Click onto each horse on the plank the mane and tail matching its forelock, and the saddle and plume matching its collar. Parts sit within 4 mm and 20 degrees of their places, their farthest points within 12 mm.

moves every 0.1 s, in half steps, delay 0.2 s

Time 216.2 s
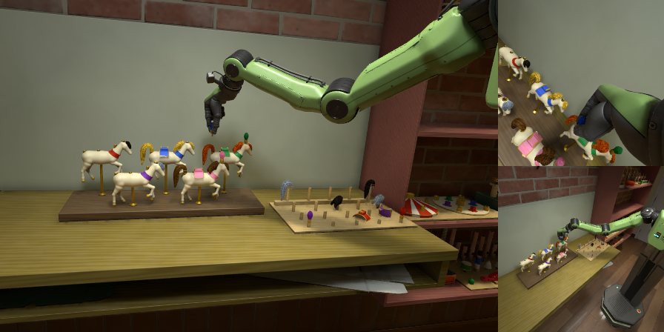C514 R471542519498600505448494586000t515537624i516557625m507545563r490543556e554512472

B539500495
B533500495
B526500497
B519500498
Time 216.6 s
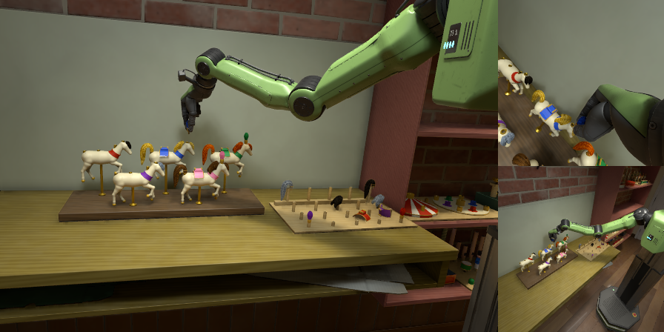C514 R454542522498600506450494586000t515537624i516557625m507545563r490543556e536512474

B511500498
hold
hold
hold
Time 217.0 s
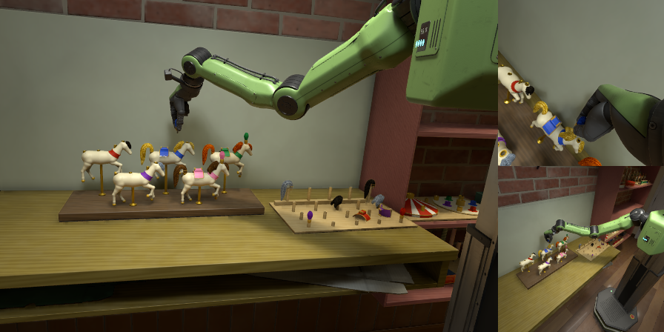C514 R446542524498600506451494587000t515537624i516557625m507545563r490543556e528512475

hold
hold
R518502507506504502500
R537502515509508505500
